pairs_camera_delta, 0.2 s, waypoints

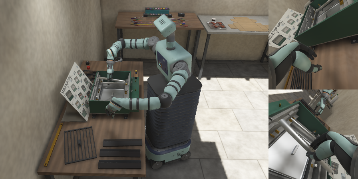R -184 -84 1779, -1 80 60, -20 59 -78, 13, tips 13 28 104, 17 53 105, 3 53 105. L -158 177 1518, 0 81 59, 63 46 -62, 27, tips 13 -19 105, 18 -59 106, 4 -59 105. Base. Camera 1176, 1 -81 -59

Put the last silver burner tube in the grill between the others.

R: position x=+9 y=+44 z=-13 rotation rx=-0.2 ry=-8.6 rz=-6.2 grip=-13 thumb thumb_x=+1 thumb_y=+13 thumb_z=-4 index index_x=+0 index_y=-8 index_z=-3 middle middle_x=+0 middle_y=-5 middle_z=-2 | L: position x=+0 y=+0 z=+0 rotation rx=-0.3 ry=+0.3 rz=+0.4 grip=+1 thumb thumb_x=+0 thumb_y=+0 thumb_z=+0 index index_x=+0 index_y=+0 index_z=+0 middle middle_x=+0 middle_y=+0 middle_z=+0 | base forward=+0 left=+0 turn_left=+0.0
